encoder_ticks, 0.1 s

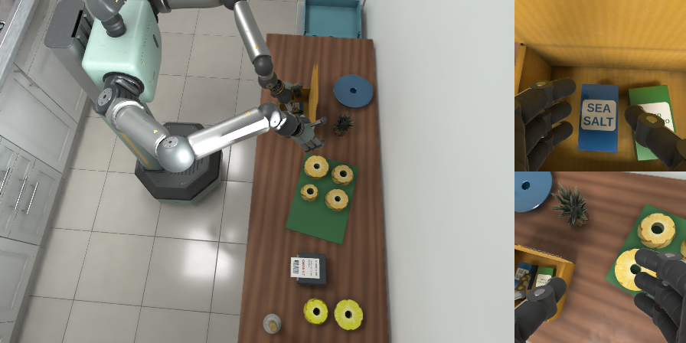R joints 118 43 -116 83 -50 14 -150, 736 -239 257, 49 29 -82, 33 -93 -14, 62, tips 0 -40 145, 23 39 146, 0 39 146, -23 39 146. L joints 97 4 -114 78 -64 -22 -108, 691 15 66, 56 9 -82, 0 -99 -10, 48, tips 0 32 145, 23 -30 146, 0 -34 147, -23 -33 147. Torso joints 678. Base. Camera 574 -806 1333, -3 36 -93, 100 5 -1
3388,2536,729,2991,1475,2205,342,62,0,-40,145,23,39,146,0,39,146,-23,39,146,3154,2097,750,2931,1321,1792,821,48,0,32,145,23,-30,146,0,-34,147,-23,-33,147,678,0,0,2048

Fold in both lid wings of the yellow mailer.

3388,2535,729,2991,1475,2204,342,62,0,-41,145,23,39,147,0,39,147,-23,39,147,3200,2126,778,2984,1291,1814,823,63,0,40,145,23,-39,146,0,-40,147,-23,-40,147,678,0,0,2048
